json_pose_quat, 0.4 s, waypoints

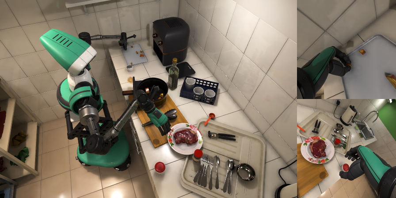R 391 -532 263, -1 0 -100, 55 -84 0, 54, tips 15 12 124, 21 81 126, 4 81 126, -12 82 122, -27 84 109. L 488 556 19, 0 0 -100, -5 -100 0, 3, tips 15 -36 124, 24 -54 126, 6 -55 125, -10 -41 57, -21 -41 52. Base. Camera 170 -998 1123, 20 60 -77, 93 -36 -4
{"right": {"position": [0.391, -0.532, 0.263], "rotation": [0.002, -0.958, -0.286, 0.003], "gripper": 0.054, "thumb": [0.015, 0.012, 0.124], "index": [0.021, 0.081, 0.126], "middle": [0.004, 0.081, 0.126], "ring": [-0.012, 0.082, 0.122], "little": [-0.027, 0.084, 0.109]}, "left": {"position": [0.488, 0.556, 0.019], "rotation": [0.001, -1.000, 0.025, 0.001], "gripper": 0.003, "thumb": [0.015, -0.036, 0.124], "index": [0.024, -0.054, 0.126], "middle": [0.006, -0.055, 0.125], "ring": [-0.010, -0.041, 0.057], "little": [-0.021, -0.041, 0.052]}, "base": [0.000, 0.000, 0.000]}

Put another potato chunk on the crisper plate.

{"left": {"position": [0.488, 0.555, 0.048], "rotation": [-0.001, -1.000, 0.025, 0.003], "gripper": 0.000, "thumb": [0.016, -0.046, 0.120], "index": [0.022, -0.048, 0.123], "middle": [0.006, -0.049, 0.122], "ring": [-0.010, -0.042, 0.057]}}
